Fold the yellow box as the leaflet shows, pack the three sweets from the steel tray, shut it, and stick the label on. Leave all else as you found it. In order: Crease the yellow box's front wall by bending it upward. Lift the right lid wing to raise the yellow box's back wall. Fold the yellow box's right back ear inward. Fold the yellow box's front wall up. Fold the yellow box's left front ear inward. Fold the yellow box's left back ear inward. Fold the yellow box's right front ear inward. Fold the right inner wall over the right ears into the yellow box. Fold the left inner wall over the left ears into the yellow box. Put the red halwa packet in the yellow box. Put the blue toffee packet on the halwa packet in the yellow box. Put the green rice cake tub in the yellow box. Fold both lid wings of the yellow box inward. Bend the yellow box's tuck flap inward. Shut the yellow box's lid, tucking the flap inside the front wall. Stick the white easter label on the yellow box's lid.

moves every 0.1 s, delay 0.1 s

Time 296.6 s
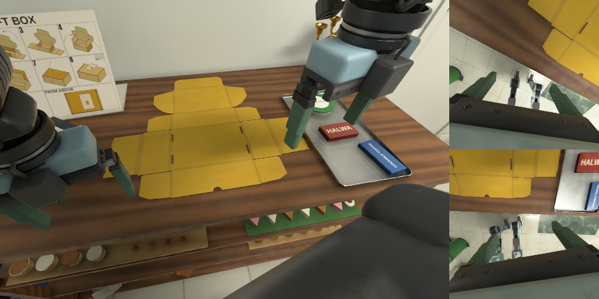C548 R538552306499600500590501543110e613489286 L449573285501600500590499543110e386528242 E474548

hold
B504501494
B515502479
B528503461
B537504449
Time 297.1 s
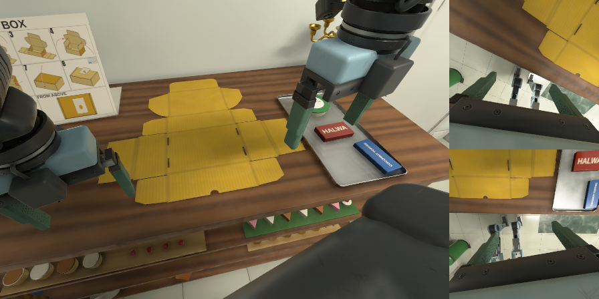C548 R538552306499600500590501543110e612489287 L449572286500600501590499543110e386529239 E474548

B539504447
B532503457
B519502473
hold
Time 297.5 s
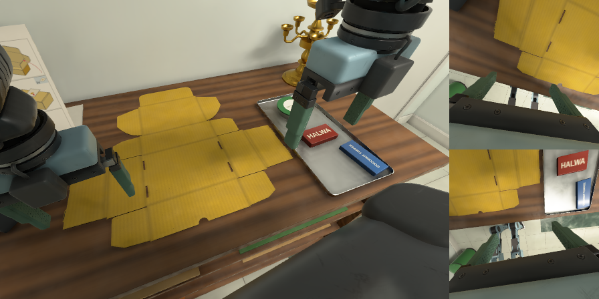C548 R538552306499600500590501543110e613488285 L449573285501600500590499543110e386528241 E474548

hold
hold
hold
hold
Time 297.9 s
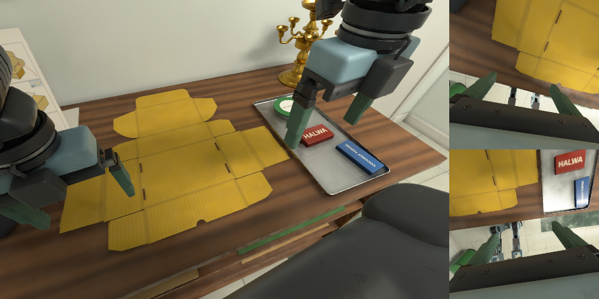C548 R538552306499600500590501543110e613489286 L449572285500600500590499543110e386529242 E474548

hold
hold
E501499
E516494
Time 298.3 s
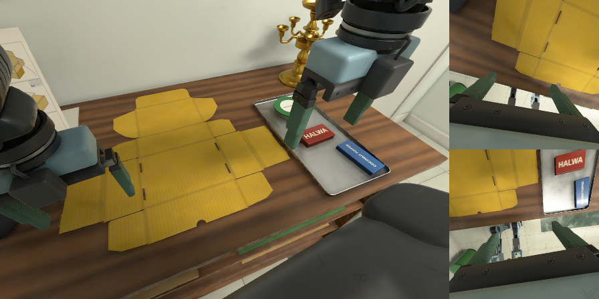C548 R538552306499600500590501543110e613489286 L449573285501600500590499543110e386529242 E474548

E541484
E563476
E567474
E549481
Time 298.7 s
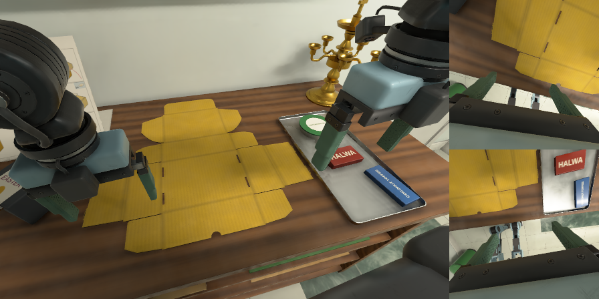C544 R553554295499600500597501523110e622490261 L462574294501600500597499523110e391530265 E486543

hold
hold
hold
hold
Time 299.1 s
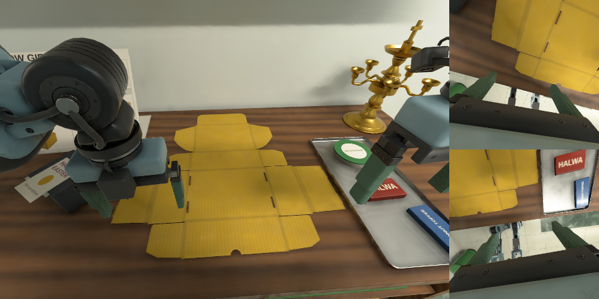C542 R559554290499600500599501514110e624491249 L468575297501600500599499514110e394531274 E492541

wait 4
R502499502501502501500
R504498505501504502500
R507497508502506504500
R510496511503508505500e511508491
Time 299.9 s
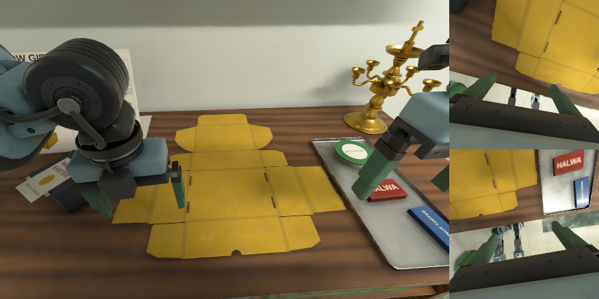C541 R561553292496600502600504508110e626493248 L468575297501600500599499514110e394531274 E492541

R512495512503510506500e512510489
R514495514503511508500e514514488
R517496516503513509500e516518488
R519496518504515510500e518521488
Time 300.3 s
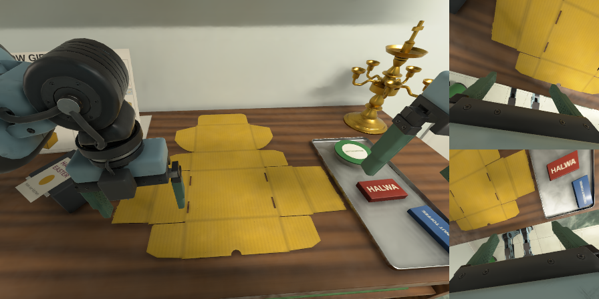C541 R567551298485599508598515492110e633499243 L468575297501600500599499514110e394531274 E492541

R521497519504516511500e518524488
R522499520503516512500e518528489
R523501521502516514500e517532491
R523504522501517515500e517536493
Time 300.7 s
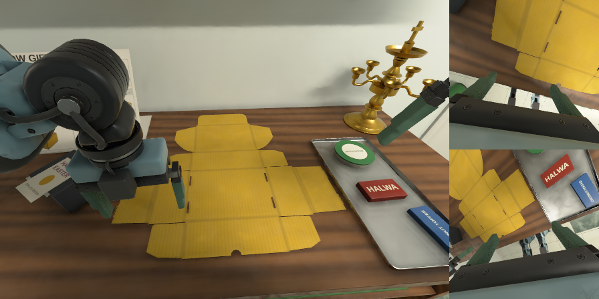C541 R575551306472595517591532473110e639508239 L468575297501600500599499514110e394531274 E492541

R521508523501517515500e515539497
R518512525500516515500e513542501
R515516526498515516500e510543504
R510520526497514516500e506544509
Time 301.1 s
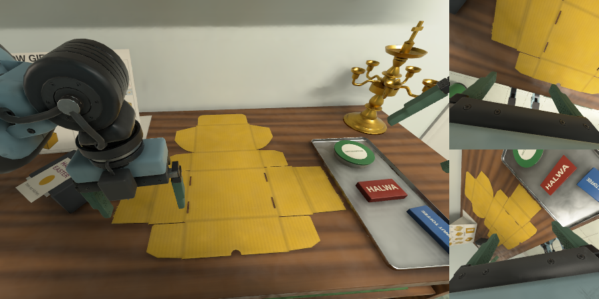C541 R584555316455586526571551452110e645525237 L468575297501600500599499514110e394531274 E492541

R502522528497512516500e503544515
R494524529496510515500e499544520
R486526530494508514500e494540526
R478526531494507512500e489535531
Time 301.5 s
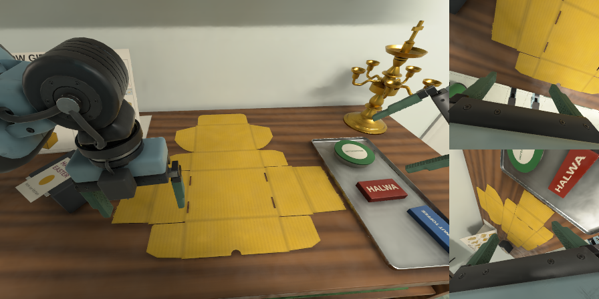C541 R583566330439574529546562437110e645549247 L468575297501600500599499514110e394531274 E492541

R470524531494505510500e485532534
R462524529493503509500e481530536
R455522528494502507500e477522539
R450519526494500504500e474515540
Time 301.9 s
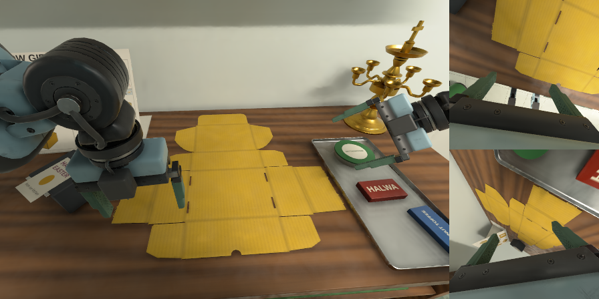C542 R570575342431568526535561429110e640559258 L468575297501600500599499514110e394531274 E492541

R446515523495499502500e471509541
R445511520496498500500e470504539
R445509517497498498500e468498538
R445507515498498496500e466494536
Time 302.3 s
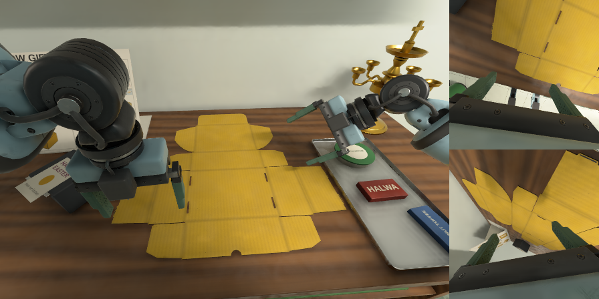C542 R543582352430569518536556425110e624563281 L468575297501600500599499514110e394531274 E492541

R448504512500498495500e467489532
R451503510501497494500e468486528
R456502508501498493500e468482526
R460500507502498492500e469481522
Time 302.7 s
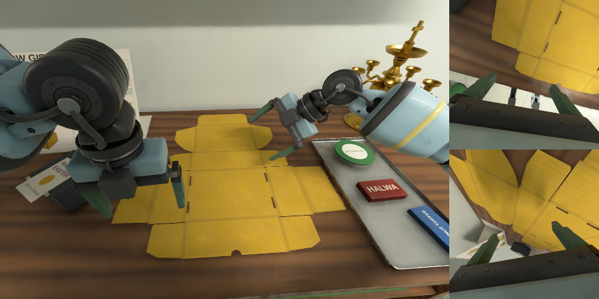C541 R522584357436575515544552426110e609557294 L468575297501600500599499514110e394531274 E492541

R465499506504498492500e472480518
R469499506504499493500e475481514
R474498505504500493500e476483512
R479497505504500493500e478482510
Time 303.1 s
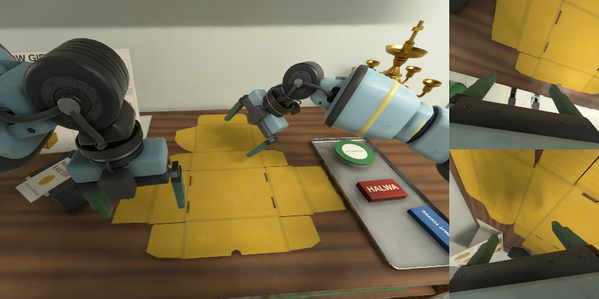C542 R508583360445581519551550430110e597549301 L468575297501600500599499514110e394531274 E492541

R482497504504500494500e482484507
R486497504504500495500e485487505
R489498503503500496500e487490504
R493499502502500497500e492493502
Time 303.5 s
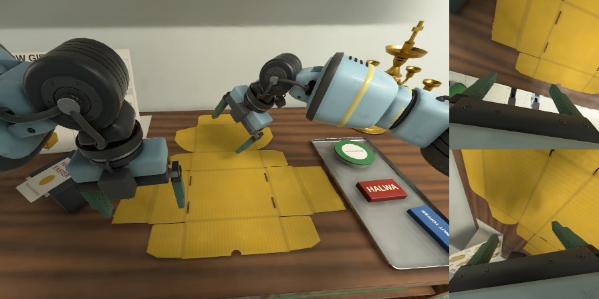C541 R502582361451584522555550433110e591544303 L468575297501600500599499514110e394531274 E492541

R496499501e496495501
R498499501501500499500
hold
hold
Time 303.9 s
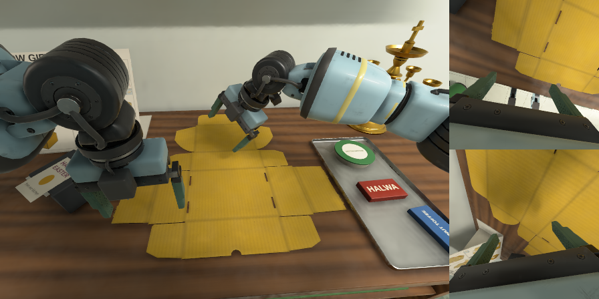C542 R500582362453585524556550433110e588542304 L468575297501600500599499514110e394531274 E492541

hold
R501509500500500500463 L515505494500482500479
R500518499500500500460 L531510489500464500460
R501522499500499501460 L537512487500458500460
R501521500500499501460 L537512486500457500460e531492514
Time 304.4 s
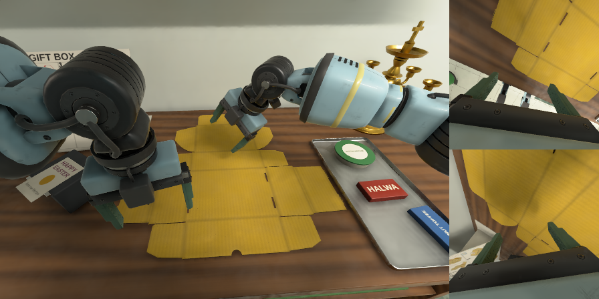C541 R500585362453585524556550433088e589543304 L474577295501600500592499539096e399530277 E492541

R500521500500500500460 L536512486500457500464
R500519500500500500460 L535513487500457500460
R500512500500500500460 L534516487500457500471
R500505500500500500470 L532520488501458500461
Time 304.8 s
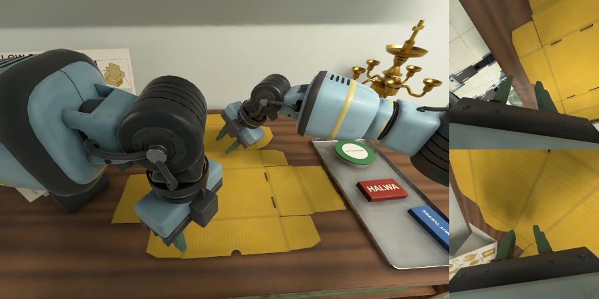C541 R500595362452585524556550434023e589548304 L492583288500600500543500590031e417528284 E492541

L522530492501464500500e524507508
L511536495500472499500e513511505
L504525498500484499500e505510503
L501510499
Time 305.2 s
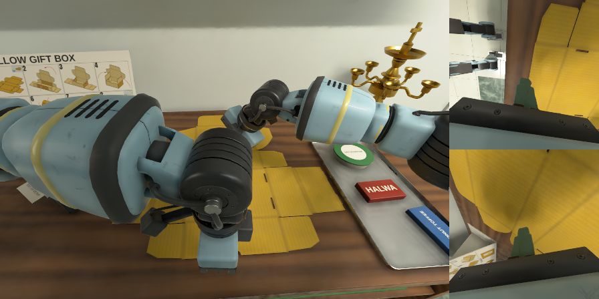C541 R500596362452585524556550434000e589549304 L500597285500600500496500600000e424532287 E492541

hold
L500499500500500500500
R500503500 L499502501
R499514500 L500514500
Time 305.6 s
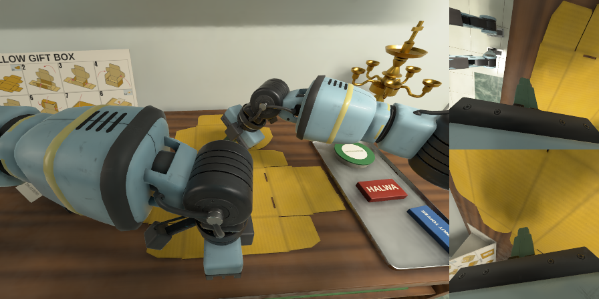C541 R500596362452585524556550434000e589549304 L500597285500600500495500600000e424532287 E492541

R498526500 L500527499
R498528500 L500528499
R499522500 L499521500
R500511500 L500511500
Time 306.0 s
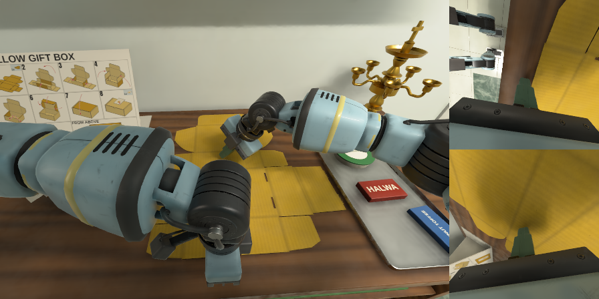C542 R499605362452585524556550434000e588554304 L500607284500600500495500600000e424538288 E492541

hold
hold
hold
R500509500 L499504505
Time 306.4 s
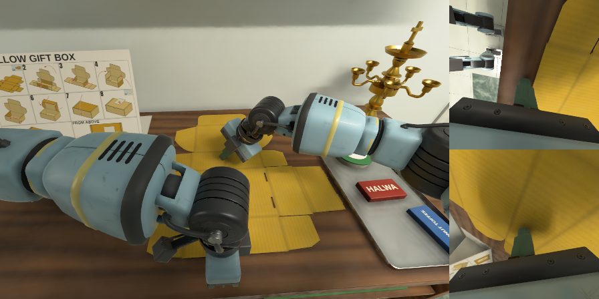C541 R499606362452584525556551434000e588554304 L500608285500600500495500600000e424538288 E492541

R500511500 L499503510
L498503514
L498502514
hold
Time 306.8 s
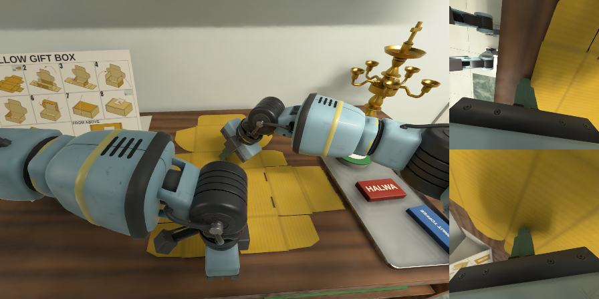C541 R499606363452584525556551435000e588554304 L500608288500600499495501600000e424539288 E492541

L499501508
L499500508
L499498508503499500500
L499491507510499501500
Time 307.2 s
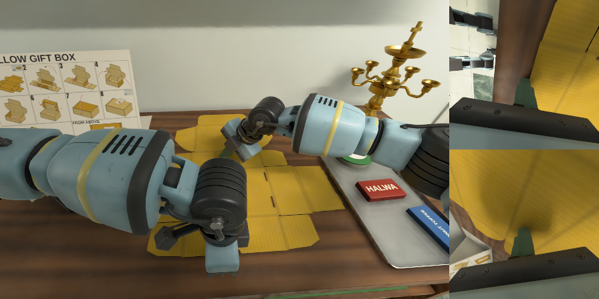C541 R499606363452584525556552435000e588554304 L500607288500600499495501600000e424539288 E492541

L499483508517500501500
L500477511518500501500
L500476515516499501500e505472496
Re498502500 L499477520514499501500e502476495
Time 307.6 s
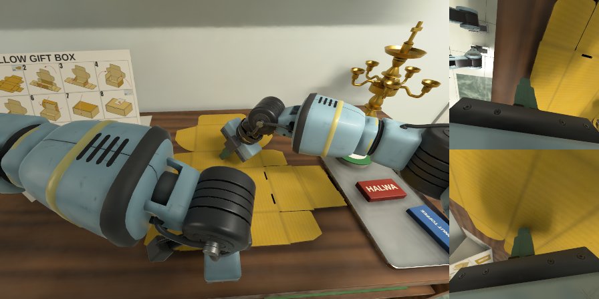C541 R500605363452584526555552435000e588554304 L500599289499598521495479598000e426529287 E492541

L498481524513500501500
L498492525515500501500
L498503520517501502500
L499495512515510506500
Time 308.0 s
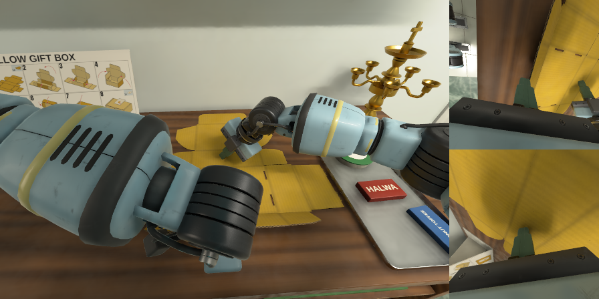C541 R500606364452584526555552435000e588554304 L499595295498593536495464593000e426525286 E492541

L499485511510520510500
L500477511505525513500
L500472510500526514500
L499469512497526514500e493477490
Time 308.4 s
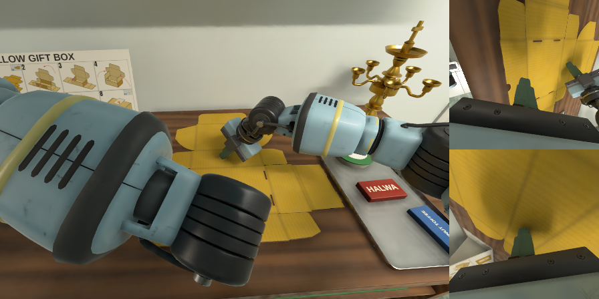C541 R499605363452584526555552435000e588554304 L499587299497587548528454584000e428518284 E492541

L498469516496525513500
L499469520495524512500
L499469524493523511500
L498469528493522510500
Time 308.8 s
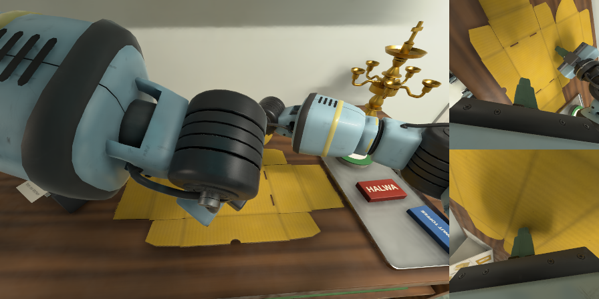C541 R499606363452584526555552435000e588554304 L499574306497590544564468570000e425510281 E492541

L498473527494521509500
L499484517496513505500
L500497504499506502500
L501513486501510504500
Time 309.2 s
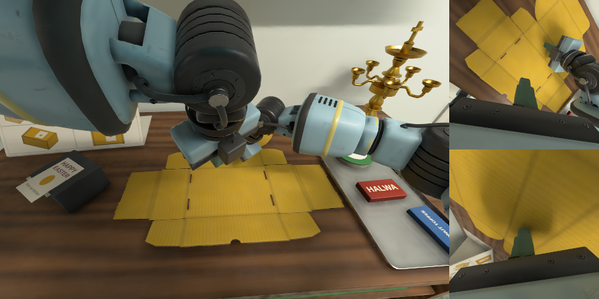C541 R499606363452584526555552435000e588554304 L498565315498593537582480553000e424509280 E492541

L501525472502518508500
L502533467502521509500
L502536469501520509500e507506504
L502538473500518508500e510507505
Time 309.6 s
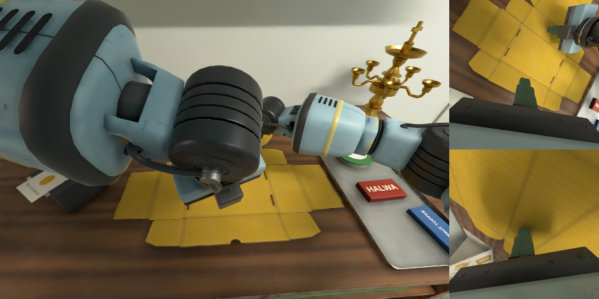C541 R500606363452584526555552435000e588554304 L499578302498591540596490527000e425511281 E492541

L501537477500515507500
L501534482500512506500
L501528485499510504500
L501512484499506502500
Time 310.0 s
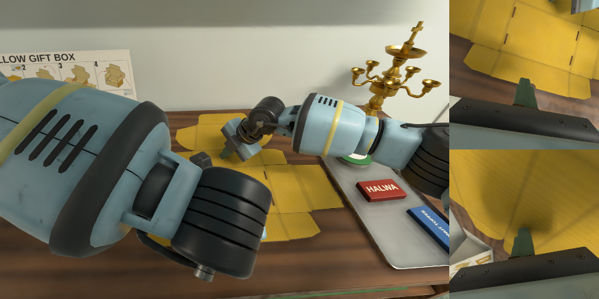C541 R499606363452584526555552435000e588554304 L499592293498591541600499508000e429516284 E492541

L501498482500503501500
L501495487500501501500
hold
hold
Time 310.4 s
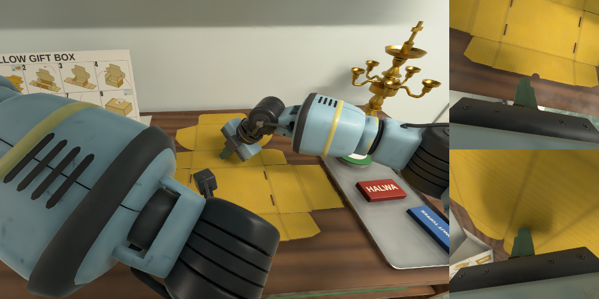C541 R499606363452584526555552435000e588554304 L500591288497591541600500506000e431515284 E492541

hold
hold
L506502503500483492510
L513503506501467485518
L516504507501461483500e514511505
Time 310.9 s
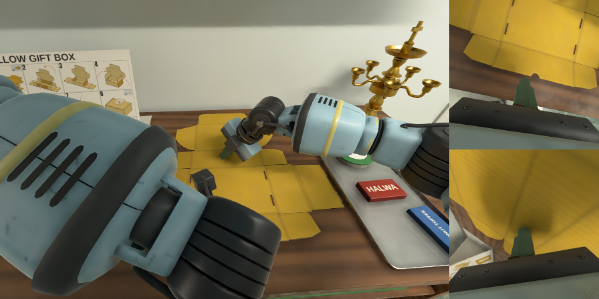C541 R500606363452584526555552435000e588554304 L502592289498591540597492523000e433518285 E492541

L516504507502461483527e514508504
L515504506502461482500
L515504506502461482535
L515505507501461482500
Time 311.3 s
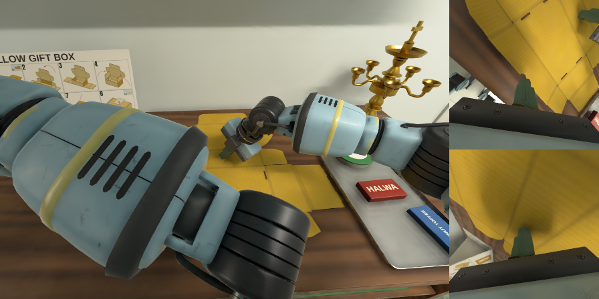C541 R499605363452584526555552435000e588554304 L508593291497591541563470571013e438522287 E492541

L514507507501462482500
L511510507502463484500
L507514507502468486500
L503519507501481491500e503514503
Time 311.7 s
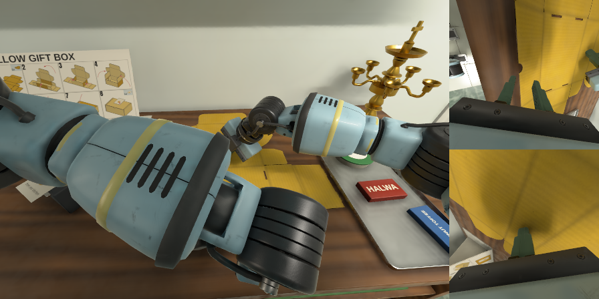C541 R500605363452584526555552435000e588554304 L513596294497591541514460591035e442528288 E492541

L500520506e501510502
L500513504
hold
hold
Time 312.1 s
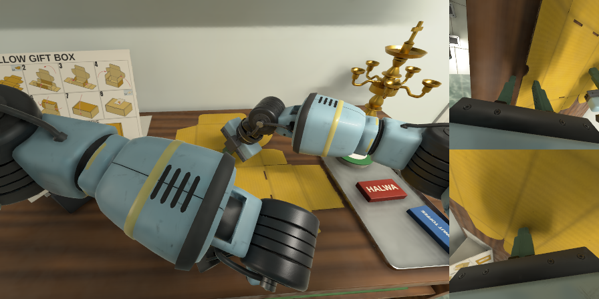C541 R500605363452584526555552435000e588554304 L514603296497591541495459591035e443533289 E492541

hold
L499495506
L498489512
L498487515
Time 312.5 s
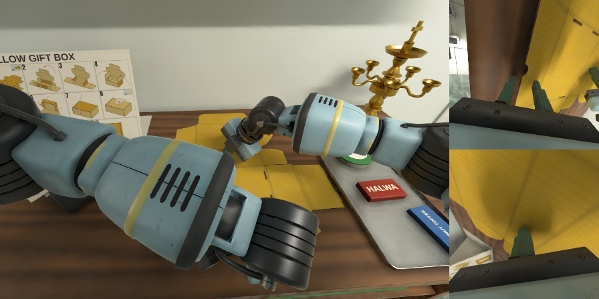C541 R499605363452584526555552435000e588554304 L514602298498591541495459591035e442531289 E492541

L499488517502500500500
L499490520505500500500
L499492520506500500500
L499496514505500500500
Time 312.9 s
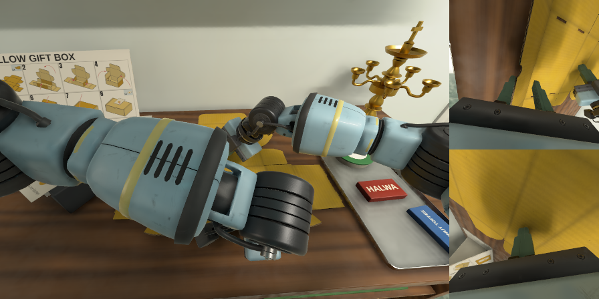C541 R500605363452584526555552435000e588554304 L514597304498590544495456589036e440529288 E492541

hold
hold
L500500501500500500465
hold
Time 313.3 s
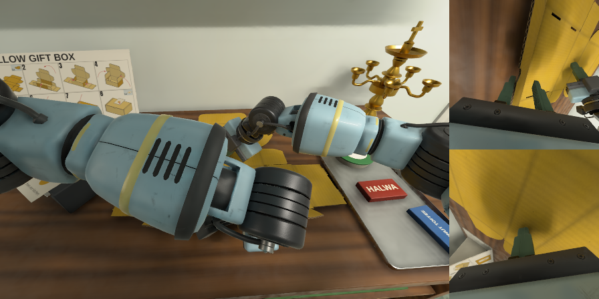C541 R499605363452584526555552435000e588554304 L514596306498588547495453588034e440529288 E492541

hold
hold
hold
L501501496
